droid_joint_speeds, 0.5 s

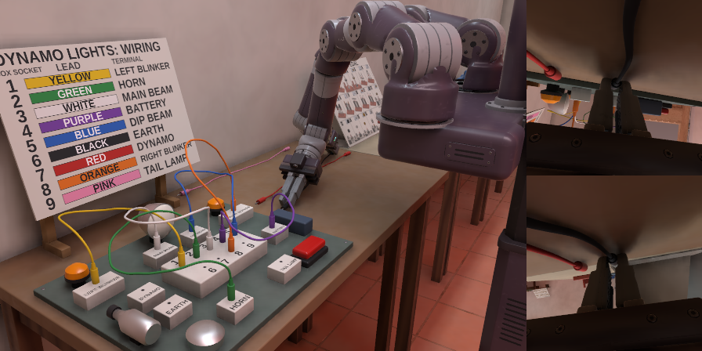R joints -3 78 9 75 104 -57 -21, 498 -345 19, 2 -81 -58, 100 2 1, 11. L joints -37 75 16 71 142 -70 -14, 376 108 20, -13 82 -56, -99 -15 0, 11. Torso joints 806. Base. Camera -210 999 468, 56 -76 -34, -80 -60 0

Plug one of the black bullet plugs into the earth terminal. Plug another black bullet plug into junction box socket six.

[-0.04, -0.16, 0.05, 0.14, -0.01, 0.01, 0.12, 1.00, 0.03, -0.17, 0.05, 0.14, -0.03, 0.04, 0.14, 0.99, 0.000, 0.000, 0.000, 0.000]
